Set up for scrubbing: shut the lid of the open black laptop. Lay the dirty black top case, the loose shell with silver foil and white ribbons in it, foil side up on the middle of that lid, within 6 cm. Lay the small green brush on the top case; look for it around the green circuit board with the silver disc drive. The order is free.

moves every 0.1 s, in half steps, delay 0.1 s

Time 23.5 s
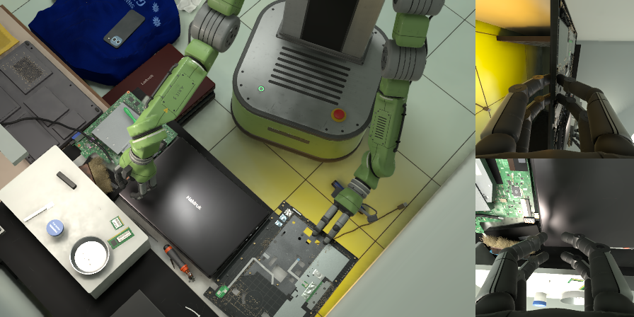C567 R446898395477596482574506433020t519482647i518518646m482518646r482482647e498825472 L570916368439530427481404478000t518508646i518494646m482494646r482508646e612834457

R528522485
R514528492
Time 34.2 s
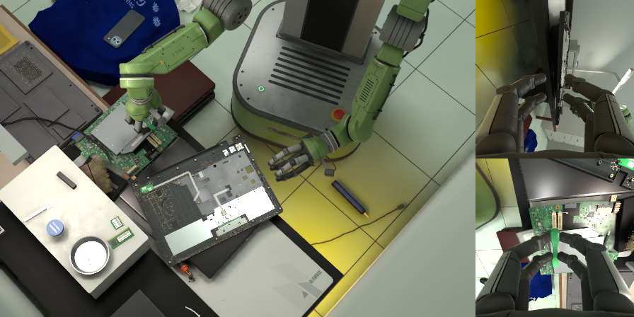C567 R455895439500600501434500425008t519489646i518513646m482511646r482490646e507836496 L540909413412520456482402491028t518522646i518478647m482478647r482522647e615834480

R592498440497466499500
R591500441497466499500
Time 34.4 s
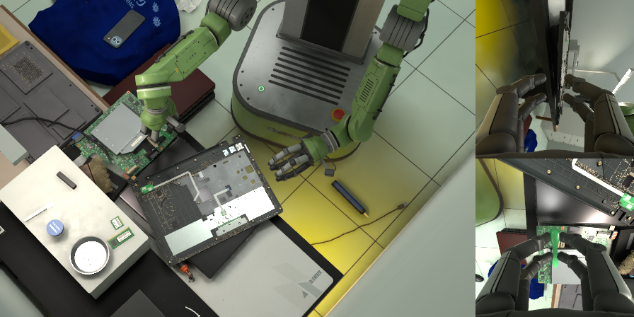C567 R465895433500600500443500418008t519489646i518513646m482511646r482490646e510836495 L540909413412520456482402491028t518522646i518478647m482478647r482522647e615834480

R591500441499466498500
R591500441500466500500
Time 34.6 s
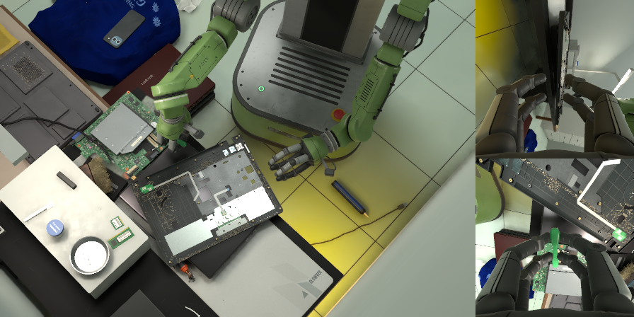C567 R475895426499600500455500411008t519489646i518513646m482511646r482490646e512836493 L540909413412520456482402491028t518522646i518478647m482478647r482522647e615834480

R591500441500468500500
R588502445499470498500
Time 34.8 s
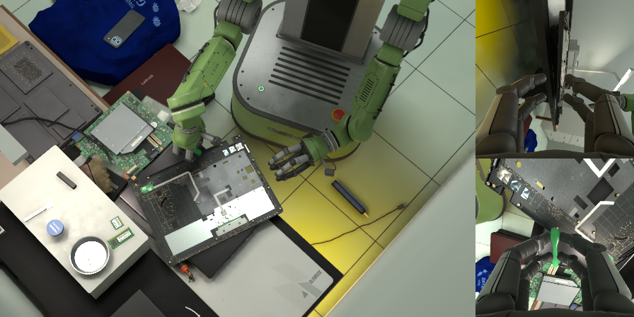C567 R485895420499600500466500406008t519489646i518513646m482511646r482490646e514836490 L540909413412520456482402491028t518522646i518478647m482478647r482522647e615834480

R581504449499470498500
R564514459499476498500
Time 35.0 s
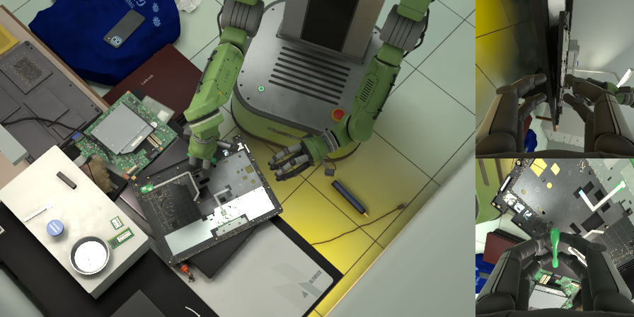C567 R494896414499600501477500403008t519489646i518513646m482511646r482490646e515835487 L540909413412520456482402491028t518522646i518478647m482478647r482522647e615834480

R544524472499484498500
R524530486499492498500
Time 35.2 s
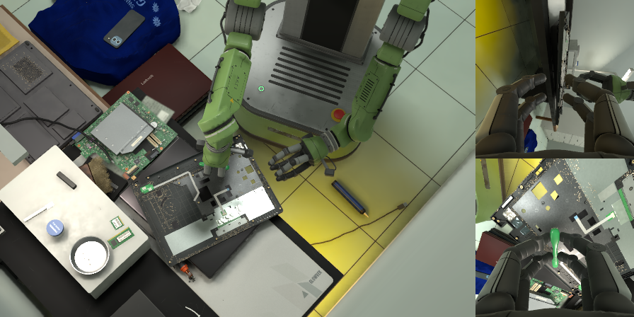C567 R501898410499600501485501401008t519489646i518513646m482511646r482490646e516834484 L540909413412520456482402491028t518522646i518478647m482478647r482522647e615834480

R509532495
R503528501
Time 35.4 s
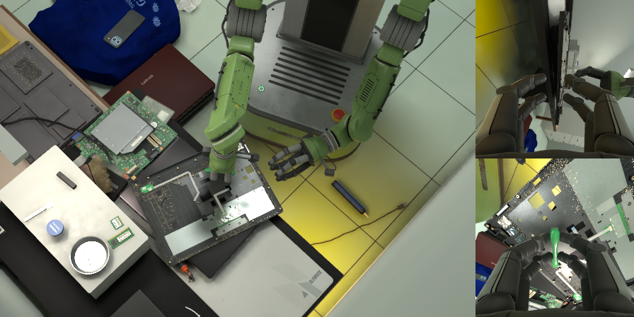C567 R503901408500600501488501401008t519489646i518513646m482511646r482490646e516834483 L540909413412520456482402491028t518522646i518478647m482478647r482522647e615834480

R500518500
R498510501
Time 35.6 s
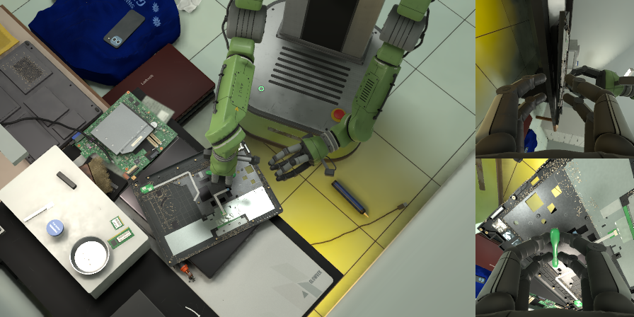C567 R503904408500600501488501401008t519489646i518513646m482511646r482490646e516834483 L540909413412520456482402491028t518522646i518478647m482478647r482522647e615834480

Rt500506498i500490496m500491496r500509496
Rt500502499i500497499m500497499r500503499
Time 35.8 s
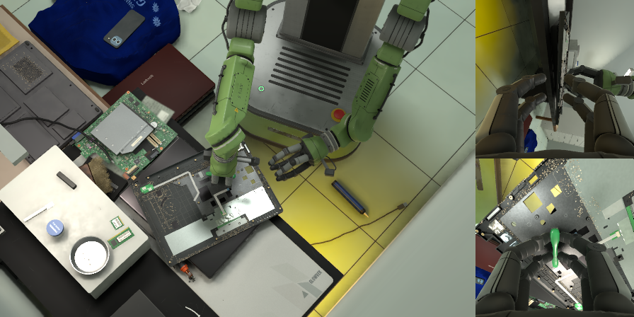C567 R503905408500600500488500401008t519489646i518513646m482511646r482490646e516834483 L540909413412520456482402491028t518522646i518478647m482478647r482522647e615834480

Rt500499500i500501500m500501500r500499500
Rt500499500i500501500m500501500r500499500
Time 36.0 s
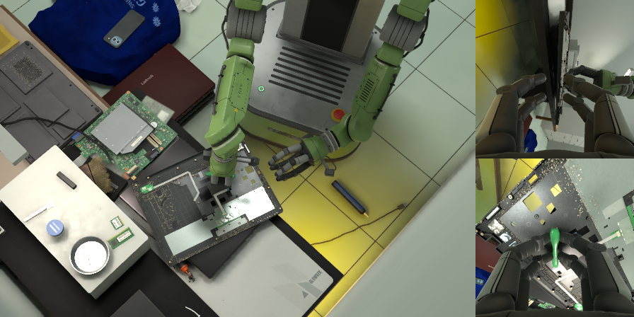C567 R503905408500600500488500401009t519488646i518513646m482511646r482489646e516834483 L540909413412520456482402491028t518522646i518478647m482478647r482522647e615834480

Rt500498500i500502500m500502500r500498500
Rt500498500i500502500m500502500r500498500
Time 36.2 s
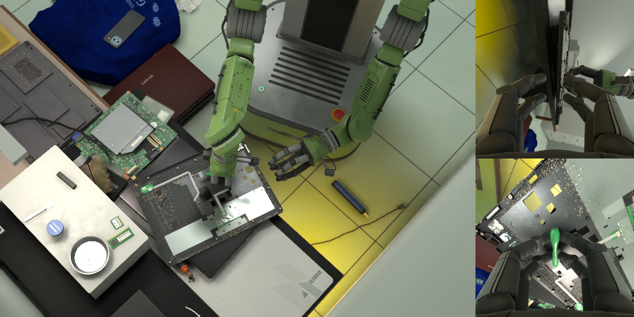C567 R503905408500600500488500401012t519487646i518515646m482513646r482488646e516834483 L540909413412520456482402491028t518522646i518478647m482478647r482522647e615834480

Rt500494500i500506500m500506500r500493500
Rt500493500i500507500m500508500r500491500
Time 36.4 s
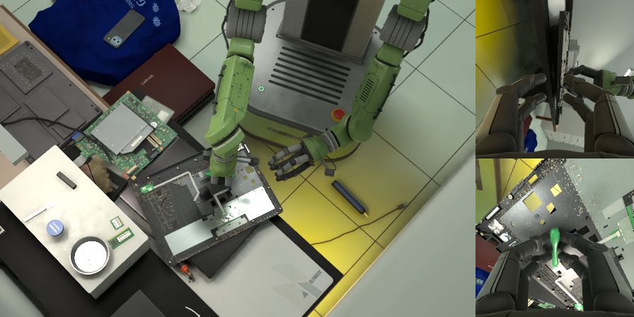C567 R503905408500600500488500401014t519485646i518516646m482514646r482487646e516834483 L540909413412520456482402491028t518522646i518478647m482478647r482522647e615834480

Rt500494500i500505500
Ri500503500
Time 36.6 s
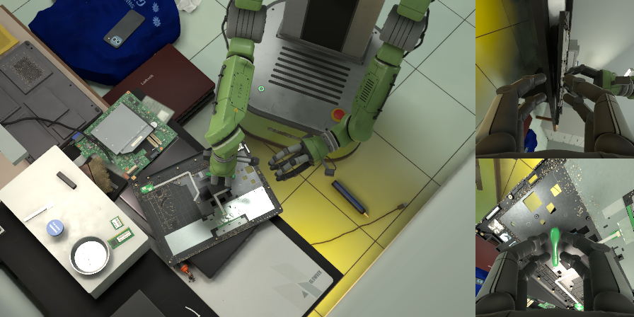C567 R503905408500600500488500401024t519481646i518520646m482518646r482481646e516834483 L540909413412520456482402491028t518522646i518478647m482478647r482522647e615834480

Rm500502500
Rt500499500
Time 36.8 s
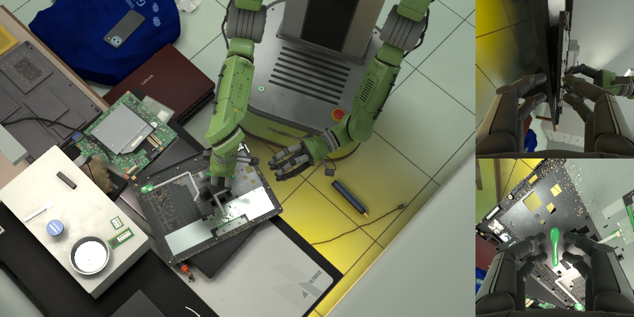C567 R503905408500600500488500401027t519479646i518522646m482521646r482479646e516834483 L540909413412520456482402491028t518522646i518478647m482478647r482522647e615834480

R500496500
hold
R501494502
